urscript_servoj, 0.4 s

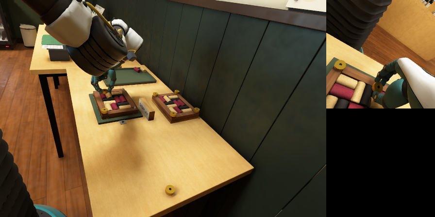R joints 7 43 84 79 -99 -98, 340 -405 75, 0 0 -100, -13 99 0, 18, tips 15 30 124, 24 63 125, 7 63 125, -10 42 56, -22 42 51. Torso joints 442. Base. Camera -336 -452 430, 81 -26 -53, -21 -97 15
servoj([0.1179, 0.7592, 1.4631, 1.3854, -1.7271, -1.7143])
rq_move(207)
set_thumb([0.015, 0.030, 0.124])
set_index([0.024, 0.063, 0.125])
set_middle([0.007, 0.063, 0.125])
set_ring([-0.010, 0.042, 0.056])
set_little([-0.022, 0.042, 0.051])
set_torso([0.442])
set_base([0.000, 0.000, 0.0000])

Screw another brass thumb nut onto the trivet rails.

servoj([0.1098, 0.7670, 1.4673, 1.3945, -1.7198, -1.7166])
rq_move(247)
set_thumb([0.016, 0.040, 0.121])
set_index([0.023, 0.057, 0.124])
set_middle([0.006, 0.058, 0.123])
set_little([-0.021, 0.041, 0.051])
set_base([0.022, 0.006, 0.0979])
